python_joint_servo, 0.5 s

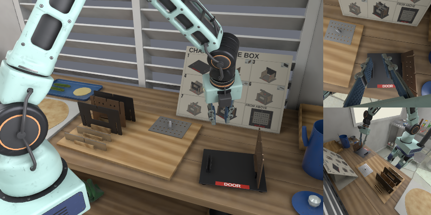R joints 7 31 -20 108 52 39 68, 561 -117 998, 36 22 -91, 72 -68 12, 30. Torso joints 414. Base. Camera -77 -544 1482, 58 63 -51, 72 -69 -4
arm.servo_j([0.115, 0.532, -0.348, 1.891, 0.908, 0.686, 1.195])
arm.gripper.move(0.030)
torso.move(0.414)
base.move(0.000, 0.000, 0.000)

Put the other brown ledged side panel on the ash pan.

arm.servo_j([-0.333, 0.433, -0.463, 2.012, 0.552, 0.558, 1.532])
